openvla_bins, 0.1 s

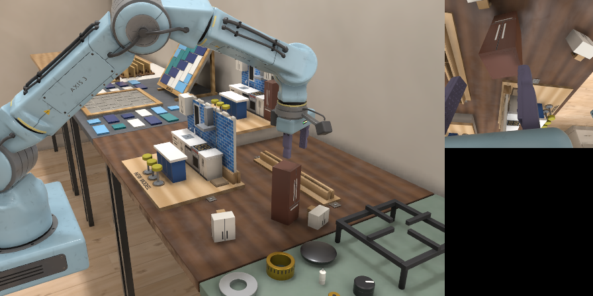R 149 9 952, 0 92 40, -63 31 -71, 63. Base. Camera 568, -2 -92 -38

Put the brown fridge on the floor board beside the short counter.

130 129 127 136 124 137 222 128 128 128
